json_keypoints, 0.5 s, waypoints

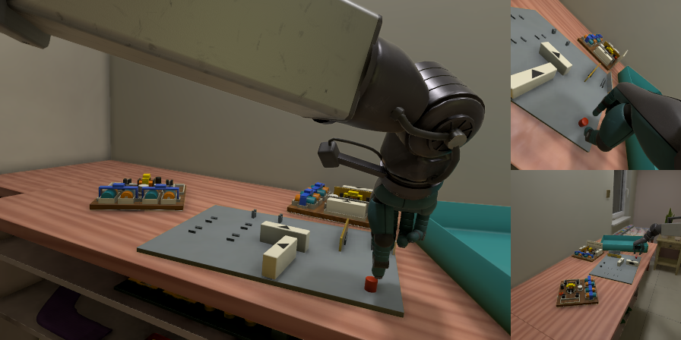R 417 -613 54, -1 0 -100, 97 -26 -1, 10, tips 15 27 122, 15 68 123, 6 36 86, -8 31 78, -18 32 70. Base. Camera -6 -466 244, 98 7 -18, 8 -99 6
{"arm": {"points": [417.9, -613.6, 173.8, 402.5, -609.1, 54.0, 431.5, -616.9, 53.7], "thumb": [15.2, 26.9, 121.8], "index": [15.0, 67.8, 122.7], "middle": [6.4, 36.2, 86.3], "ring": [-8.4, 31.4, 78.1], "little": [-18.3, 32.3, 70.2]}, "base": [0.0, 0.0, 0.000]}

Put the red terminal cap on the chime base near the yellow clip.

{"arm": {"points": [422.9, -610.9, 144.3, 407.6, -606.5, 24.4, 436.4, -614.3, 24.2], "thumb": [14.9, 27.5, 122.0], "index": [14.9, 67.8, 122.6], "middle": [6.4, 36.2, 85.9], "ring": [-8.4, 31.4, 77.9], "little": [-17.8, 32.2, 70.2]}, "base": [0.0, -0.1, 0.000]}
